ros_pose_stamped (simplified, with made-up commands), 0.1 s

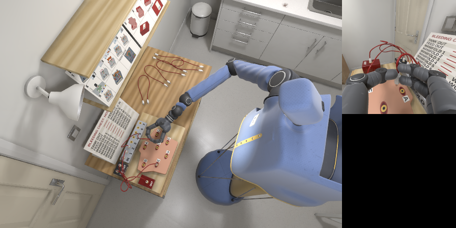R 674 121 1010, 40 87 -28, 91 -42 1, 0, tips 0 -14 159, 15 6 160, -15 11 161. Base. Camera 389 439 2438, 14 -35 -93, -93 -37 0
pose: {position: {x: 0.6742, y: 0.1214, z: 1.0101}, orientation: {x: -0.672, y: -0.434, z: -0.506, w: 0.322}}
gripper: {position: 0.0001}
thumb: {thumb_x: 0.0000, thumb_y: -0.0141, thumb_z: 0.1592}
index: {index_x: 0.0152, index_y: 0.0059, index_z: 0.1605}
middle: {middle_x: -0.0152, middle_y: 0.0112, middle_z: 0.1612}
base: {forward: 0.0000, left: 0.0000, turn_left: 0.000}

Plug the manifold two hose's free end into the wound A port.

pose: {position: {x: 0.7050, y: 0.1423, z: 0.9666}, orientation: {x: -0.674, y: -0.400, z: -0.537, w: 0.312}}
gripper: {position: 0.0000}
thumb: {thumb_x: 0.0000, thumb_y: -0.0012, thumb_z: 0.1511}
index: {index_x: 0.0152, index_y: -0.0026, index_z: 0.1545}
middle: {middle_x: -0.0152, middle_y: -0.0019, middle_z: 0.1543}
base: {forward: -0.0001, left: 0.0001, turn_left: 0.000}
